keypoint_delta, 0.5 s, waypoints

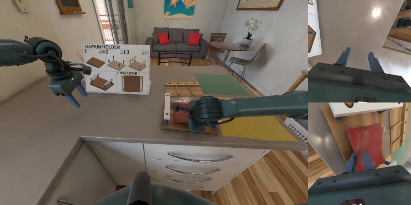R 160 380 340, 6 82 57, 10 -57 81, 22. L -317 297 381, 0 99 15, -5 15 -99, 54. Base. Head -5 40. Camera 1328, 0 64 77, 100 0 0

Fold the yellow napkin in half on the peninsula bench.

R498473486500506488500504498 B500500500
